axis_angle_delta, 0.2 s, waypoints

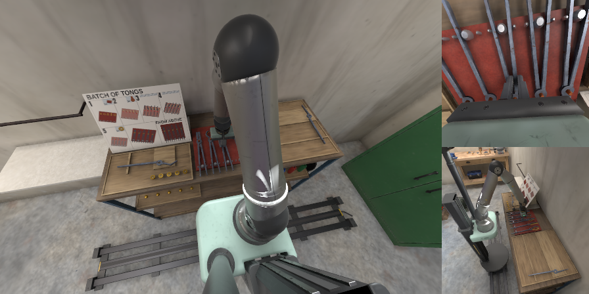R 417 49 33, 0 0 -100, 6 100 0, 9. Base. Camera 0 137 685, 52 -10 -85, -19 -98 0

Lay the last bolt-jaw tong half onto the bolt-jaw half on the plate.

gripper: 2.8
